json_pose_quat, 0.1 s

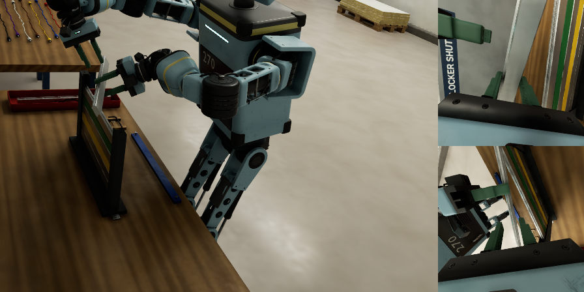R 518 -30 409, -45 16 -88, 84 -26 -48, 34. L 509 45 355, 82 -29 -50, -47 17 -87, 38. Base. Camera 889 1297 946, -49 -72 -49, -87 46 20
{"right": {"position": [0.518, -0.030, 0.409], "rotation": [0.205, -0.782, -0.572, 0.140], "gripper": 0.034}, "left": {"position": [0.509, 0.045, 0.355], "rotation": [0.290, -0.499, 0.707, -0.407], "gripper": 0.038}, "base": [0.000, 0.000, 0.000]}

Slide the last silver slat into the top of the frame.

{"right": {"position": [0.517, -0.026, 0.405], "rotation": [0.223, -0.785, -0.558, 0.151]}, "left": {"position": [0.508, 0.044, 0.355], "rotation": [0.290, -0.499, 0.706, -0.409], "gripper": 0.028}}
